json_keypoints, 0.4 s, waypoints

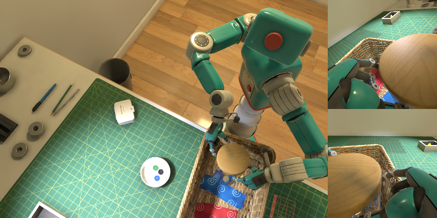R 275 240 176, -27 71 -65, 95 32 -4, 32, tips 9 -1 82, 14 58 83, 4 24 47, -6 22 45, -13 23 41. L 241 328 176, 19 -49 -85, -91 -41 3, 30, tips 11 0 82, 16 -57 82, 4 -24 48, -6 -22 45, -13 -22 41. Camera 476 458 1060, -6 -42 -91, -97 25 -5
{"right": {"points": [307.7, 154.5, 253.5, 250.9, 231.4, 176.6, 299.7, 248.0, 174.5], "thumb": [8.6, -0.5, 82.4], "index": [14.5, 58.2, 82.8], "middle": [3.9, 23.8, 47.4], "ring": [-6.4, 21.6, 44.5], "little": [-13.2, 22.7, 40.9]}, "left": {"points": [218.2, 387.2, 277.8, 218.4, 318.1, 176.6, 264.1, 338.9, 174.9], "thumb": [10.6, -0.5, 82.0], "index": [16.2, -57.3, 82.4], "middle": [3.8, -23.9, 47.8], "ring": [-6.2, -22.0, 44.5], "little": [-12.9, -22.0, 40.9]}}

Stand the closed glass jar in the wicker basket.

{"right": {"points": [305.1, 157.5, 241.6, 254.8, 236.6, 164.5, 289.1, 248.6, 163.1], "thumb": [17.8, 4.9, 83.1], "index": [16.7, 49.8, 82.8], "middle": [3.9, 23.7, 47.4], "ring": [-6.6, 21.4, 44.1], "little": [-12.6, 22.8, 41.2]}, "left": {"points": [219.0, 383.2, 266.4, 226.7, 317.4, 164.9, 257.2, 331.2, 163.9], "thumb": [10.4, -13.2, 80.7], "index": [8.3, -58.2, 82.8], "ring": [-6.5, -21.2, 43.9], "little": [-11.9, -22.5, 41.2]}}
